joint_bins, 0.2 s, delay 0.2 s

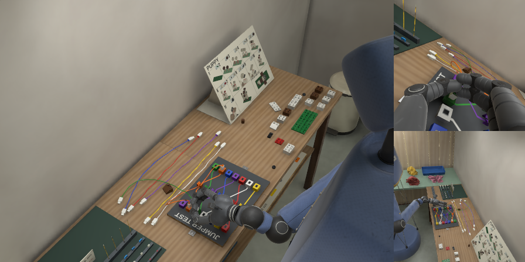R joints 19 39 -82 116 61 -42 81, 641 -91 72, 91 13 -40, 32 -83 46, 0, tips 0 -7 158, 15 3 160, -15 4 160. Torso joints 844. Base. Camera -81 654 1445, 49 -52 -69, -73 -68 -1

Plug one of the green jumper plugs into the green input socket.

126 129 127 129 130 130 127 28 128 116 129 128 138 128 128 141 128 128 128 128 128
